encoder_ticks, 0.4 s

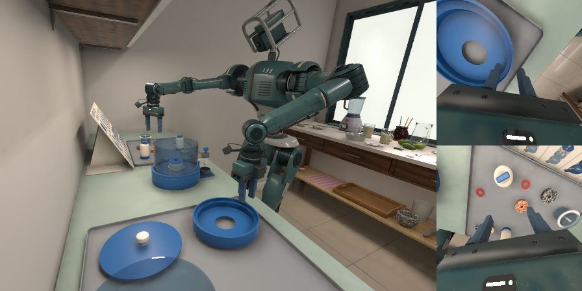R joints 75 55 -80 84 -98 87 5, 510 -344 150, 0 1 -100, 40 -92 -1, 72. L joints 94 53 -124 89 -86 60 -52, 477 340 73, 0 0 -100, -100 -8 0, 36. Torso joints 431. Base. Camera 920 743 407, -59 -75 -28, -79 60 6
2896,2673,1143,3005,930,3035,2104,72,3121,2654,642,3057,1065,2730,1461,36,431,0,0,2048

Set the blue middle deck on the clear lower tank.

2878,2750,1130,2911,956,2986,2028,72,3120,2653,642,3057,1064,2729,1462,36,432,0,0,2048
